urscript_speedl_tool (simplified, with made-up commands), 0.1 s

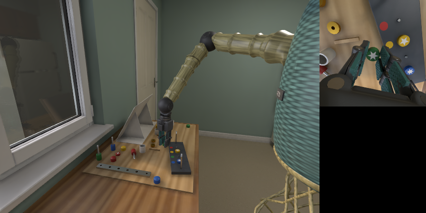R 35 474 848, 0 100 0, 79 0 -62, 26. Base. Camera 563, 0 28 96, 100 -1 0

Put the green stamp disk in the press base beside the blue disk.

speedl(in_tool([-0.026, 0.151, 0.024, -0.02, 0.02, -1.43]), a=5)
rq_move(217)
set_base([0.000, 0.000, 0.00])
